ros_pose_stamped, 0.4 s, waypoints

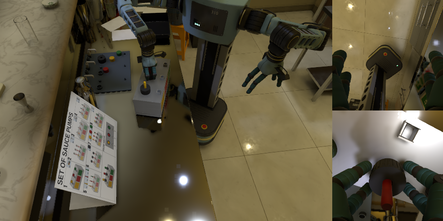R 451 -151 156, 0 1 -100, 70 72 0, 43, tips 19 -30 131, 19 30 131, -19 30 130, -19 -30 131. L 422 380 337, -1 0 -100, 73 -69 0, 112, tips 19 66 131, 19 -66 131, -19 -66 131, -19 66 131. Base. Camera 1162 379 1000, -52 -31 -80, -51 86 0
right_pose: {position: {x: 0.4513, y: -0.1514, z: 0.1560}, orientation: {x: -0.377, y: -0.926, z: -0.003, w: 0.001}}
right_gripper: {position: 0.0431}
right_thumb: {thumb_x: 0.0190, thumb_y: -0.0297, thumb_z: 0.1310}
right_index: {index_x: 0.0186, index_y: 0.0296, index_z: 0.1309}
right_middle: {middle_x: -0.0186, middle_y: 0.0296, middle_z: 0.1304}
right_ring: {ring_x: -0.0186, ring_y: -0.0299, ring_z: 0.1306}
left_pose: {position: {x: 0.4223, y: 0.3800, z: 0.3372}, orientation: {x: -0.919, y: -0.395, z: 0.003, w: 0.000}}
left_gripper: {position: 0.1117}
left_thumb: {thumb_x: 0.0186, thumb_y: 0.0661, thumb_z: 0.1310}
left_index: {index_x: 0.0186, index_y: -0.0661, index_z: 0.1311}
left_middle: {middle_x: -0.0186, middle_y: -0.0661, middle_z: 0.1311}
left_ring: {ring_x: -0.0186, ring_y: 0.0661, ring_z: 0.1310}
base: {forward: 0.0000, left: 0.0000, turn_left: 0.000}

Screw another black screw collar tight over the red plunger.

right_pose: {position: {x: 0.4515, y: -0.1518, z: 0.1555}, orientation: {x: -0.380, y: -0.925, z: -0.002, w: 0.002}}
right_gripper: {position: 0.0342}
right_thumb: {thumb_x: 0.0190, thumb_y: -0.0247, thumb_z: 0.1310}
right_index: {index_x: 0.0186, index_y: 0.0247, index_z: 0.1309}
right_middle: {middle_x: -0.0186, middle_y: 0.0256, middle_z: 0.1304}
right_ring: {ring_x: -0.0186, ring_y: -0.0259, ring_z: 0.1306}
left_pose: {position: {x: 0.4223, y: 0.3798, z: 0.3373}, orientation: {x: -0.919, y: -0.395, z: 0.003, w: 0.000}}
base: {forward: 0.0000, left: -0.0002, turn_left: 0.000}
